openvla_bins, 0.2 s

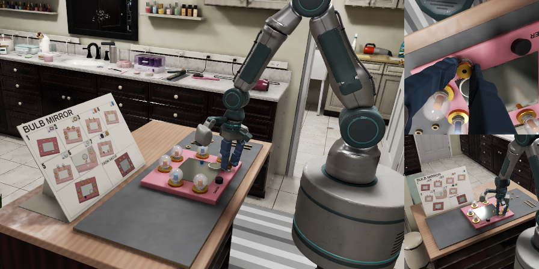R 84 110 1233, -13 94 32, -84 7 -53, 25. Base. Camera 609, 6 -93 -37

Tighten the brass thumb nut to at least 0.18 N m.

127 127 132 123 206 159 43 128 128 128
